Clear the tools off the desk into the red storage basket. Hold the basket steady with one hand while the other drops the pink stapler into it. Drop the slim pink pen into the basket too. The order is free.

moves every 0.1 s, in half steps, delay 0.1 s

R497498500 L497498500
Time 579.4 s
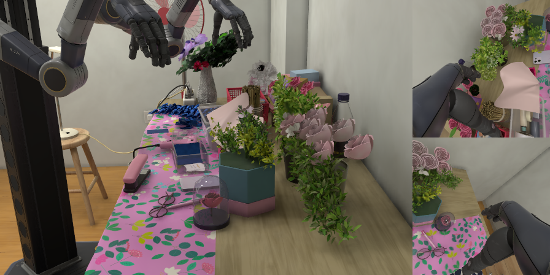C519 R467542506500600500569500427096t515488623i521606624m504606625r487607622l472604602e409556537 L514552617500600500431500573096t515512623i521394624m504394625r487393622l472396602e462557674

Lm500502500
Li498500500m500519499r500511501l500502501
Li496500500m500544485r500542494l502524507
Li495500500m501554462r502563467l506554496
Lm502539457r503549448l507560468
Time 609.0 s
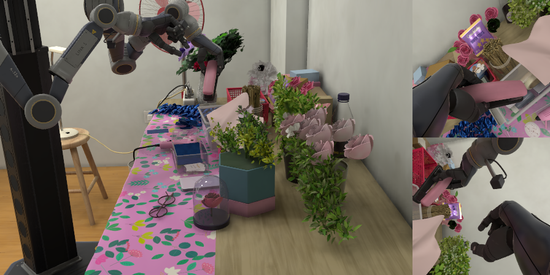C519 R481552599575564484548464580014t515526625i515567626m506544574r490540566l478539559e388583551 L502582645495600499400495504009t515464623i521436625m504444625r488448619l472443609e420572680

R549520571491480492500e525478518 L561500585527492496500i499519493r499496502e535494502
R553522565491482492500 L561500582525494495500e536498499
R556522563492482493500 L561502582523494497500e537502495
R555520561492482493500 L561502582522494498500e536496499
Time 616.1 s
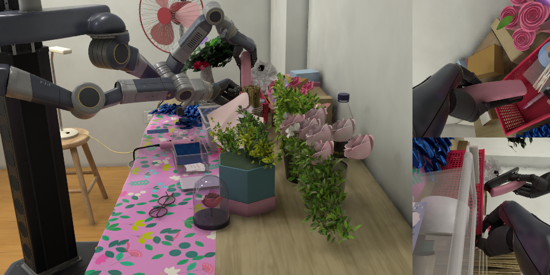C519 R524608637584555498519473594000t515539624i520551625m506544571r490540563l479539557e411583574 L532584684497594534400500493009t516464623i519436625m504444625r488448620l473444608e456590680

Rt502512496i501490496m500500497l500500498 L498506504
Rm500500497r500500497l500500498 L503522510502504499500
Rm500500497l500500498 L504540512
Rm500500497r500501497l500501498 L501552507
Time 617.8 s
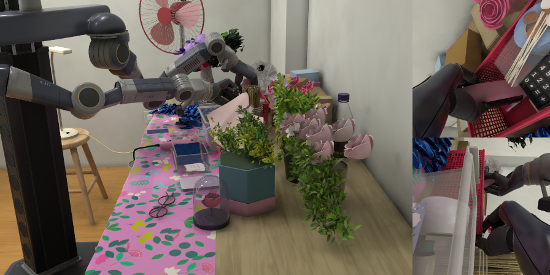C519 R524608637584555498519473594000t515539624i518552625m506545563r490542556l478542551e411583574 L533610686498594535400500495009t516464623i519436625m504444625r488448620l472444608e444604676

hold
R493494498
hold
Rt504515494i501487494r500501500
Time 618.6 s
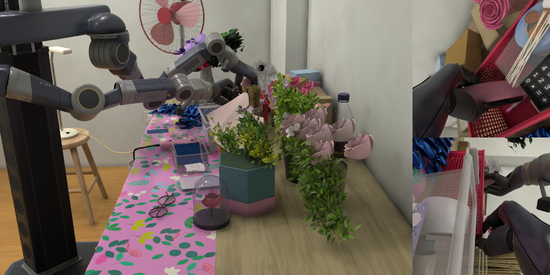C519 R524608637584555498519473594000t515539624i517551625m506545563r490543556l478542551e411584573 L533610686498594535400500495011t515465623i520435625m504444625r488448620l472443609e444604676

Lt501503500i499497500m500497500r500496500l500497500
Lt501504500i500496500m500496500r500495500l500496500
Lt500512501i501489500m501488500r499483501l501485500
Lt500516501i501485500m501482499r500480501l500481500
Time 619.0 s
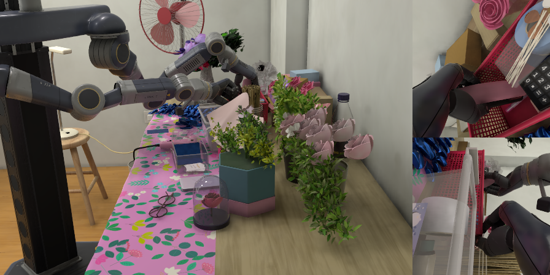C519 R524608637584555498519473594000t515539624i517551625m506545563r490543556l478542551e411584573 L533610686498594534400500495020t516470624i519431625m504439625r488443620l472438610e444604676

Li501491500m501483499r500484501
Lt500507500i501499500m500485498r500487501l499491499
Lm500489499r500491501l499494499
Li501503500r500491501
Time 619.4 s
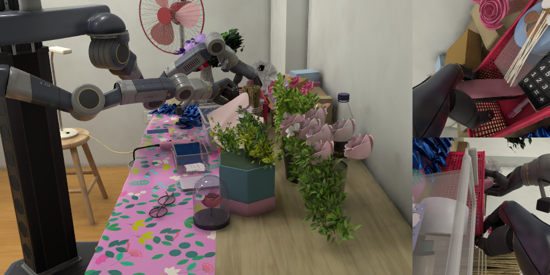C519 R524607637584555498519473594000t515540624i517551625m506545563r490543556l478542551e411584573 L533609686498594535400500495049t515484624i520419625m505420624r488426621l473421609e444604676

L498498501i501504500m500496500r499492501l499497500
L498488501i500505500m500498501
L497472500m500500501l499499500
L496456498i500505499m500503501r499495500l500501500
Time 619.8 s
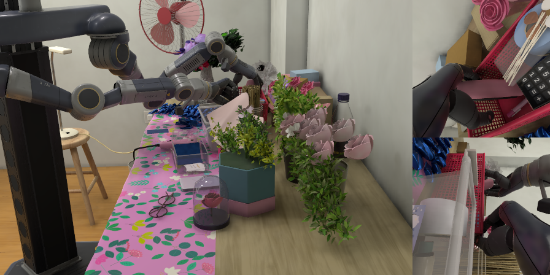C519 R523607638584555498519473594000t515540624i517551625m506545563r490543556l478542551e411583573 L533609686499594535400500495052t515485624i522420626m504414624r488421621l473417609e445604676

L496446495i500501500m500506501r500501500l500502500
L498436494i500499500m500506500r500504500e528466513
L495430494i500498500r500505500e530462512
L477430493e517464515
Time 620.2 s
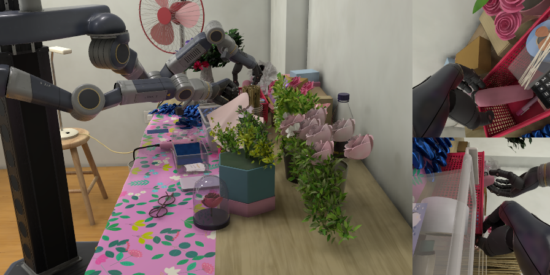C519 R524608637584555498519473594000t515540624i517551625m506545563r490543556l478542551e411584573 L533598685498594535400500495048t515485624i521423625m504419625r487418622l472418609e449597679

L457434494e501470517
L446448497e491482515
L449464497
L468480498
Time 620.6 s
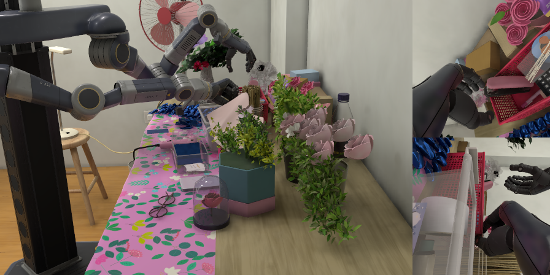C519 R524607637584555498519473594000t515540624i517551625m506545563r490543556l478542551e411583573 L525584684499594535400501495048t515485624i521422625m505421625r487421622l472418609e450591683

L487492500
hold
hold
Rt505521491i504480490
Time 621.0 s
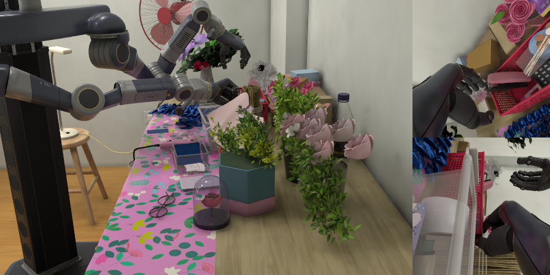C519 R524608637584555498519473594000t515540624i517551625m506545563r490543556l478542551e411583573 L521582684498594535400500495048t515485624i521422625m505421625r487421622l472418609e449591684

Rt502508497i501492497
Rt500499500i500501500
Rt500499500i500502500
Rt500498500i500503500
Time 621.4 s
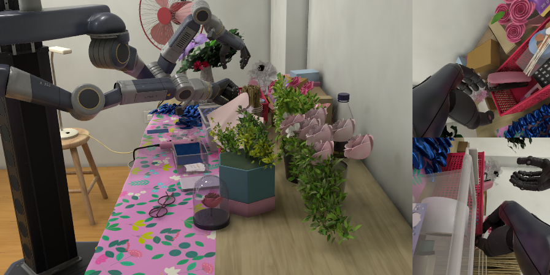C519 R524607637584555498519473594000t515537624i517552625m506545563r490543556l478542551e411583573 L522582684498594535400500495048t515485624i521422625m505421625r487421622l472418609e449591684

Rt500497500i500504500
Rt500492500i499510500m500500502r500500503l500500502
Rt500494500m500499507r500500504l501498505
Rm500499505r500499503l501496504
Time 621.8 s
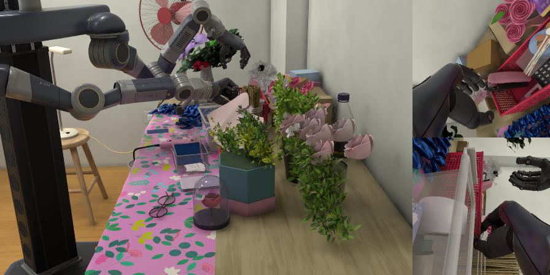C519 R524607637584555498519473594002t515533624i517558625m507545563r490543557l478542552e411583573 L521582684498594535400500495048t515485624i521422625m505421625r487421622l472418609e449591684

Rm500498505r500498505l501498504
R494498499m500499504l500500503
R493486498i499501500r500500503l500501503
R490470498m500500502r500500502l500500502
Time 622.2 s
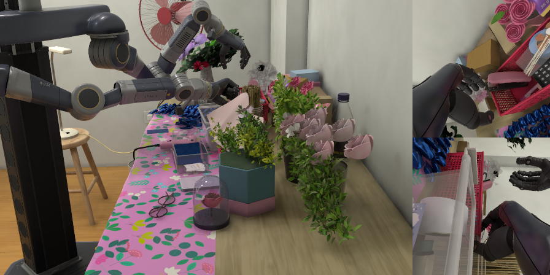C519 R524607637584555498519473594008t515530624i516564625m507542571r490541563l478539557e411583573 L521582684498594535400500495048t515485624i521422625m505421625r487421622l472418609e449591684

R485458494m500501502r500500502
R480452491
R467450485r500499501
R452450479m499500501
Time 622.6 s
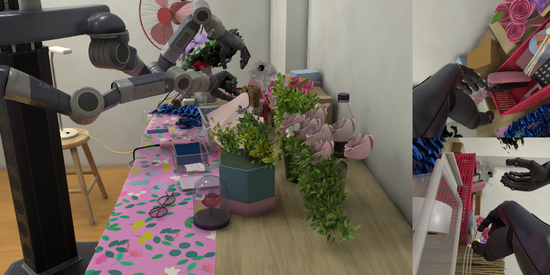C519 R521599636584555498519473594009t515530624i515565625m507543573r490541565l478539559e411586569 L521582684498594535400500495048t515485624i521422625m505421625r487421622l472418609e449591684

R440454471
R435454468m500500501
R440460471
R451466478 L497498500
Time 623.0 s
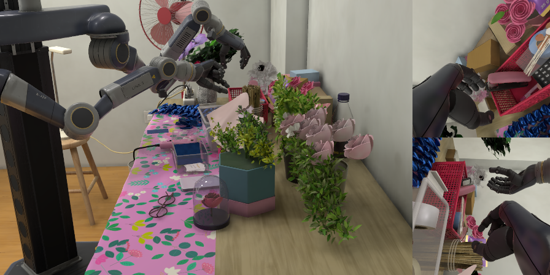C519 R510589631584554498519473594009t515530624i515565625m506543574r490540566l478539559e408595560 L521582684498594534400500495048t515485624i521422625m505421625r487421622l472418609e449591684

R470480488
R489492496
R497498500
hold
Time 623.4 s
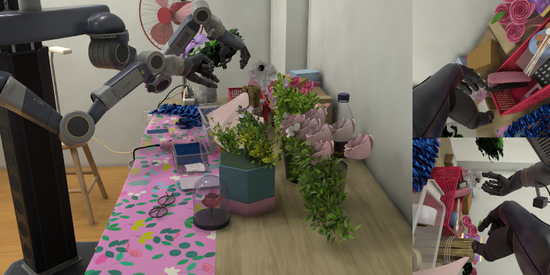C519 R503585628584555498519473594009t515530624i515565625m507543574r490540566l478539559e407598557 L521582684498594535400500495048t515485624i521422625m505421625r487421622l472418609e449591684

hold
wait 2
R498500501
hold
hold
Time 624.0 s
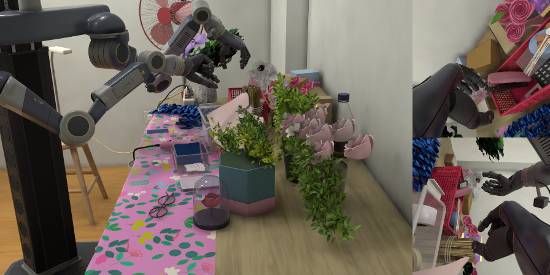C519 R503585628584555498519473594009t515530624i515565625m507543574r490540566l478539559e407598557 L521582684498594535400500495048t515485624i521422625m505421625r487421622l472418609e449591684

hold
hold
hold
hold
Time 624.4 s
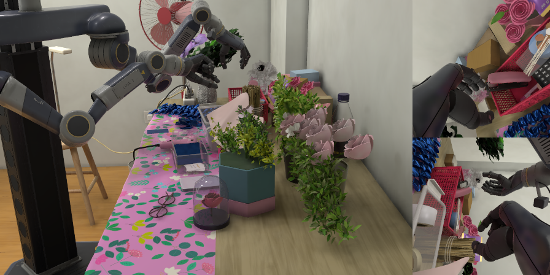C519 R503585628584555498519473594009t515530624i515565625m507543574r490540566l478539559e407598557 L521582684498594535400500495048t515485624i521422625m505421625r487421622l472418609e449591684

hold
hold
hold
hold
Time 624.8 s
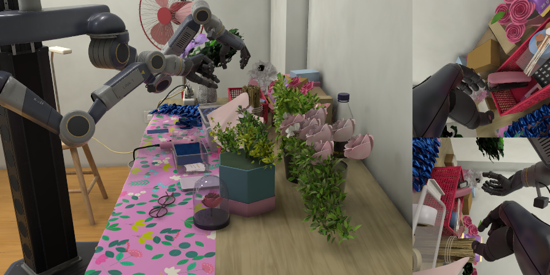C519 R503585628584555498519473594009t515530624i515565625m507543574r490540566l478539559e407598557 L521582684498594535400500495048t515485624i521422625m505421625r487421622l472418609e449591684

done
